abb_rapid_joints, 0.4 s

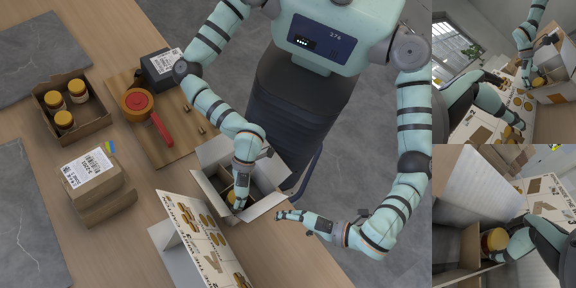R joints 61 28 -57 94 55 -90 71, 544 -19 101, 5 -12 -99, 91 41 0, 45, tips 14 10 105, 18 69 105, 3 67 105. L joints 60 40 -22 65 135 -94 -36, 595 151 237, 4 -42 -91, -10 90 -42, 81, tips 13 10 103, 18 -89 104, 3 -89 105. Torso joints 238. Base. Camera 1031 52 1282, -46 -15 -88, -45 89 8
T_ROB_R: MoveAbsJ [61.1,27.8,-56.8,93.9,55.1,-89.9,70.9], vmax, fine, tool0;
T_ROB_R: g_MoveTo 45.2;
T_ROB_R: Set_thumb [13.9,10.4,104.6];
T_ROB_R: Set_index [17.8,69.0,105.2];
T_ROB_R: Set_middle [3.2,67.3,105.3];
T_ROB_L: MoveAbsJ [59.9,39.7,-21.7,65.2,134.5,-93.9,-35.9], vmax, fine, tool0;
T_ROB_L: g_MoveTo 80.6;
T_ROB_L: Set_thumb [12.7,10.3,103.3];
T_ROB_L: Set_index [17.8,-89.0,104.3];
T_ROB_L: Set_middle [3.4,-89.5,105.3];
Set_torso [237.7];
Set_base [0.0,0.0,0.0];

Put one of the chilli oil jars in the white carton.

T_ROB_R: MoveAbsJ [59.6,27.1,-57.8,92.2,52.1,-86.9,69.9], vmax, fine, tool0;
T_ROB_R: g_MoveTo 30.3;
T_ROB_R: Set_thumb [15.5,44.3,94.6];
T_ROB_R: Set_index [16.9,45.3,100.2];
T_ROB_R: Set_middle [4.0,54.2,102.1];
T_ROB_L: Set_thumb [12.7,10.2,103.3];
Set_base [0.0,-0.1,0.0];
